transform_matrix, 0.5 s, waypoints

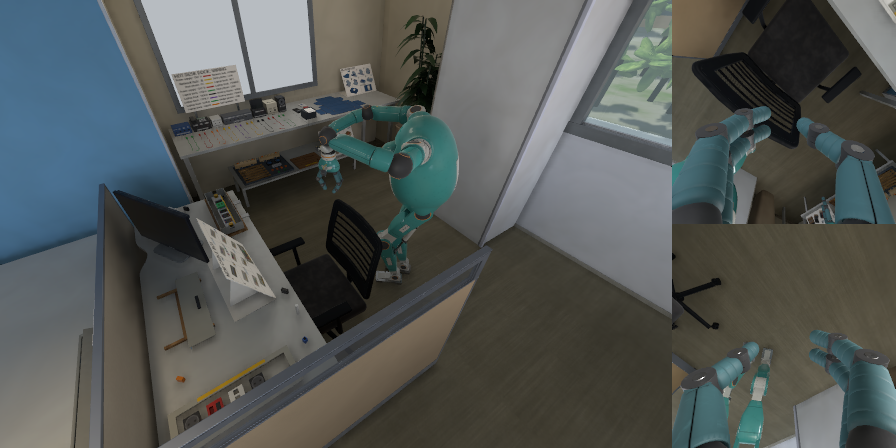R 567 -165 850, 1 -1 -100, 20 -98 1, 56, tips 0 -37 146, 12 36 146, -12 36 146. L 371 484 1117, 0 1 -100, 100 -9 0, 28, tips 0 23 145, 12 -23 147, -12 -23 147. Base. Camera 76 1478 1815, 20 -72 -66, -97 -24 -3
right matrix: 0.980 0.197 0.007 0.567 0.197 -0.980 -0.007 -0.165 0.005 0.008 -1.000 0.850; gripper: 0.056; thumb: 0.000 -0.037 0.146; index: 0.012 0.036 0.146; middle: -0.012 0.036 0.146
left matrix: 0.093 0.996 0.005 0.371 0.996 -0.093 0.009 0.484 0.009 0.004 -1.000 1.117; gripper: 0.028; thumb: 0.000 0.023 0.145; index: 0.012 -0.023 0.147; middle: -0.012 -0.023 0.147
base: 0.000 0.000 0.000

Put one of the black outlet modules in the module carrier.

right matrix: 0.980 0.197 0.007 0.567 0.197 -0.980 -0.008 -0.166 0.006 0.009 -1.000 0.850; gripper: 0.057; middle: -0.012 0.037 0.147
left matrix: 0.100 0.995 0.010 0.371 0.995 -0.101 0.007 0.484 0.008 0.010 -1.000 1.117; gripper: 0.029; index: 0.012 -0.022 0.147
base: -0.100 0.058 -0.046
